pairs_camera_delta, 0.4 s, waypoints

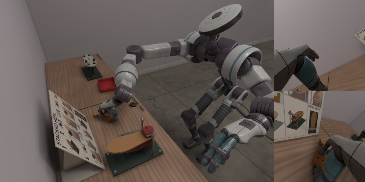R -180 178 1095, 2 83 56, -86 -27 43, 28, tips 24 25 135, 25 91 136, 9 56 79. L 245 217 526, -47 87 14, 65 24 72, 119, tips 21 14 152, 30 -130 154, 6 -130 154. Base. Camera 761, -3 -83 -56

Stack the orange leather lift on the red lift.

R: position x=+12 y=-66 z=-60 rotation rx=+0.0 ry=-4.4 rz=-3.0 grip=-15 thumb thumb_x=+1 thumb_y=+6 thumb_z=-3 index index_x=+1 index_y=-5 index_z=-2 middle middle_x=+0 middle_y=+0 middle_z=+0 | L: position x=+0 y=+0 z=+0 thumb thumb_x=+0 thumb_y=+0 thumb_z=+0 index index_x=+0 index_y=+0 index_z=+0 middle middle_x=+0 middle_y=+0 middle_z=+0 | base forward=+0 left=+0 turn_left=+0.0
